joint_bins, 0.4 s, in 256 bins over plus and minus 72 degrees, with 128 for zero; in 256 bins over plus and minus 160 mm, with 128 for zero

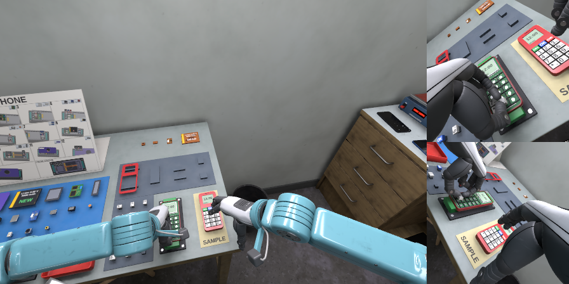R joints 51 25 -83 109 38 -51 33, 348 51 908, -11 14 -98, 57 82 6, 96, tips 15 -12 123, 21 106 124, 4 106 125. L joints 9 47 -52 131 5 -86 94, 306 201 859, -9 -21 -97, -86 -47 18, 1, tips 17 -34 107, 19 -55 108, 7 -44 63. Torso joints 396. Base. Camera 119 22 1455, 68 19 -71, 27 -96 0

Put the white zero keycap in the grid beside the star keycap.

128 128 128 128 128 128 128 255 128 128 128 128 128 128 128 128 128 126 128 128 126 127 132 130 0 128 128 128 128 128 128 128 128 128 128 128 128 128
